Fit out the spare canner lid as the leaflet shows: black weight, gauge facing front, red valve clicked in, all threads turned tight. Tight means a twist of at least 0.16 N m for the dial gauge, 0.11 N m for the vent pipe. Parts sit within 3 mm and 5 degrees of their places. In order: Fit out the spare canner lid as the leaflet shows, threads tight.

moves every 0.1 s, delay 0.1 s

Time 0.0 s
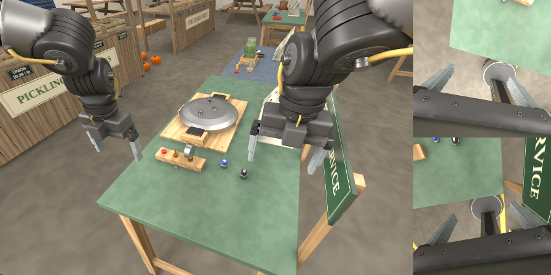C539 R540578323500600500595500470110e575479272 L443595347500600500596500470110e397498315 E517540

hold
B500500502
B500500507
B500500516
B500500524
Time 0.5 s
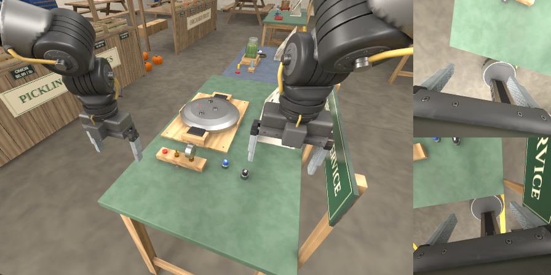C539 R540578323500600500595500470110e575479272 L443595347500600500596500470110e397498315 E517540

L498500499 B500500532
R498500500 B500500539
B500500547
B500500554
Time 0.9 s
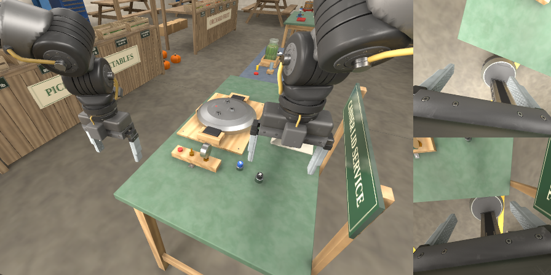C539 R540578323500600500595500470110e575479271 L443595347500600500596500470110e398498316 E517540

L499500500 B500500560
R499499500 B500500565
B500500571
B500500575
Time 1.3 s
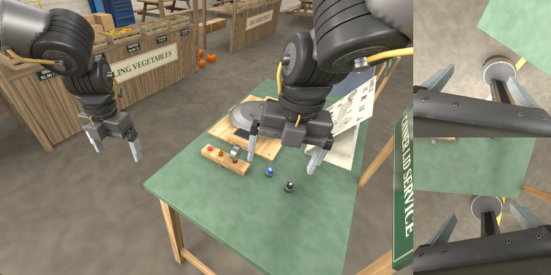C539 R540578323500600500595500470110e576479270 L443595347500600500595500470110e399498317 E517540

B500500580
B500500583
B500500586
R499500499 L499499499 B500500587
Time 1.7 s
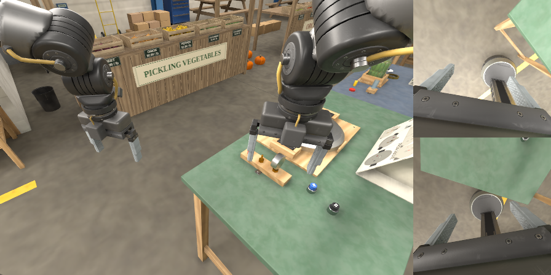C539 R540578323500600500595500470110e576479270 L443595347500600500596500470110e399498318 E517540

B500500588
B500500589
L500500499 B500500589
B500500588
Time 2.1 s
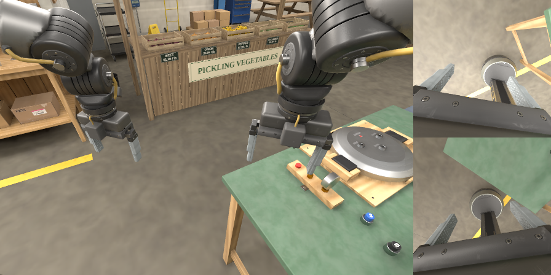C539 R540578323500600500595500470110e574479272 L442595347500600500596500470110e396498314 E517540

B500500585
B500500583
B500500579
B500500576
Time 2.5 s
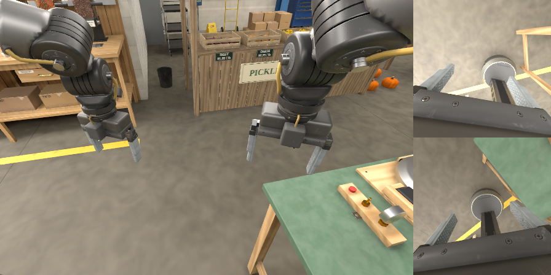C539 R540578323500600500595500470110e574479272 L442595347500600500596500470110e396498314 E517540

B500500571
B500500565
L501500500 B500500560
L502500500 B500500554
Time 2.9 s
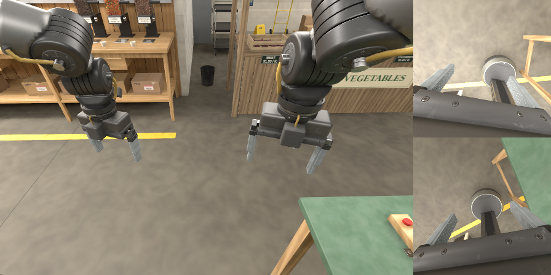C539 R540578323500600500595500470110e576479270 L442595347500600500595500470110e398498317 E517540

B500500547
R502500500 B500500539
L501499500 B500500532
B500500524
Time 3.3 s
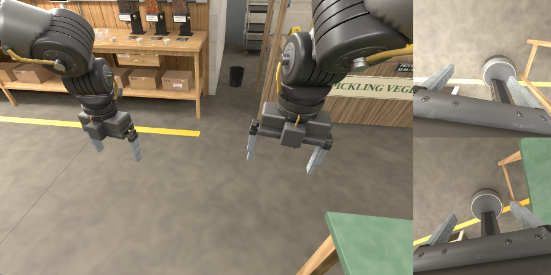C539 R540578323500600500595500470110e575479271 L443595347500600500596500470110e398498316 E517540

R501500499 L502499500 B500500516
hold
L502500500
hold
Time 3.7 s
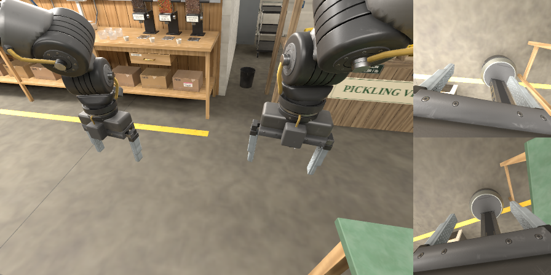C539 R540578323500600500595500470110e575479272 L443595347500600500596500470110e397498315 E517540

R501500500
hold
hold
hold
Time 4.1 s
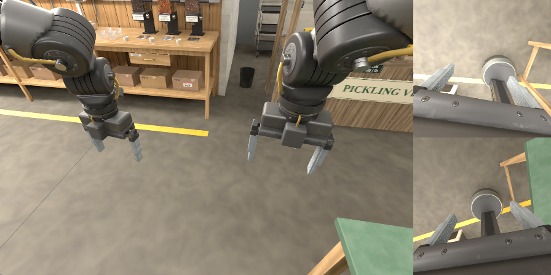C539 R540578323500600500595500470110e574479272 L443595347500600500596500470110e397498315 E517540

B503500505
B509500517
B517501533
L499501502 B525501549
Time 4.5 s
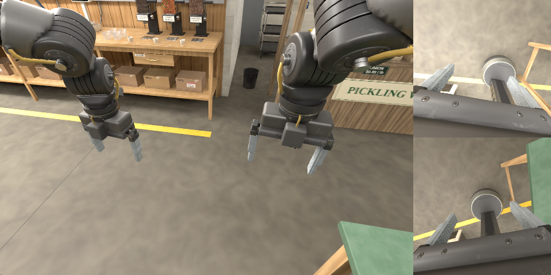C539 R540578323500600500595500470110e575479271 L443595348500600500596500470110e397498316 E517540

R497501504 L497502502 B532502560
B536502568
B539503574
B540503575
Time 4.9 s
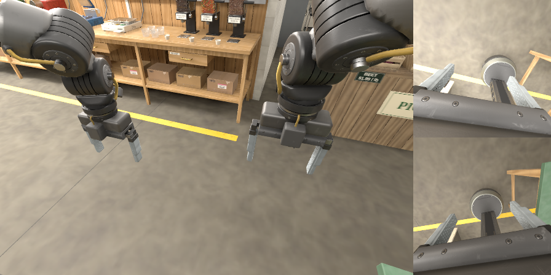C539 R540578323500600500595500470110e574479272 L443595347500600500596500470110e396498314 E517540

B539503573
B534502564
B530502556
B523501543
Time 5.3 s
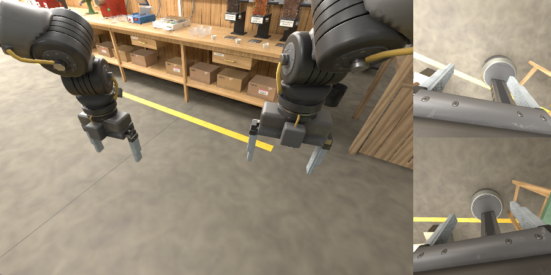C539 R540578323500600500595500470110e575479269 L443595347500600500596500470110e398498314 E517540

R501499497 B515501529
L501499498 B507500513
R502499496 L503498498 B503500502
R502499497 B504500496
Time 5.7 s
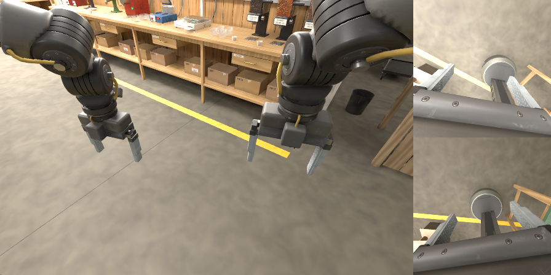C539 R540578323500600500595500470110e575479272 L443595347500600500596500470110e397498314 E517540

B509500493
L500501502 B513500490
B517500487
B521500484
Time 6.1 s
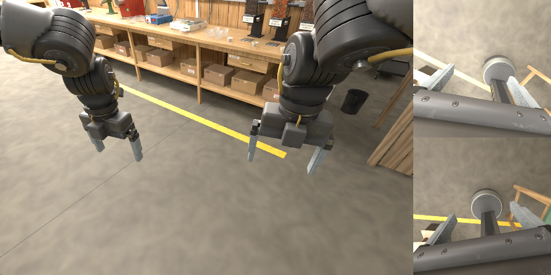C539 R540578323500600500595500470110e574479272 L443595347500600500595500470110e396498314 E517540

B525500481
B528500478
B532500475
L501500501 B536499472
